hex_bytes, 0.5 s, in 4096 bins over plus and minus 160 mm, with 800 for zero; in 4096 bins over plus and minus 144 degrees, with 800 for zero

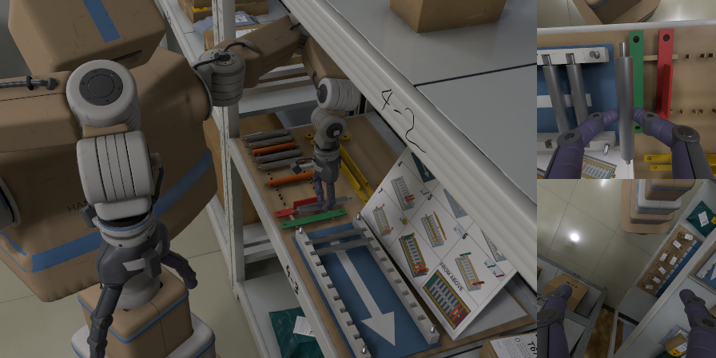R -152 593 450, 0 100 0, 67 0 74, 126, tips 0 -74 146, 0 74 147. L 138 958 1067, 1 100 -2, -31 2 95, 12, tips 0 14 145, 0 -15 146. Base. Camera 1046, 0 64 77, 100 0 0

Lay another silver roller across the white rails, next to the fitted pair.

7FA7FD7FF8008008000008008008008008008007B02688507F67FF800FFF800800800800800800800800800
